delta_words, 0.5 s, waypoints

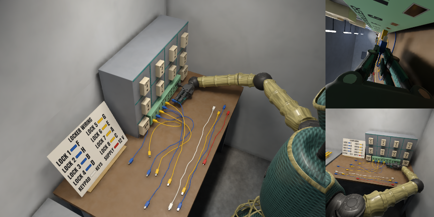R 107 1212 1292, -54 1 -84, 1 100 1, 14. Base. Camera 1265, 0 71 71, 100 0 0

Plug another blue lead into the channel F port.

R left 5 away 2 tipaway 0 close 14 B500500500
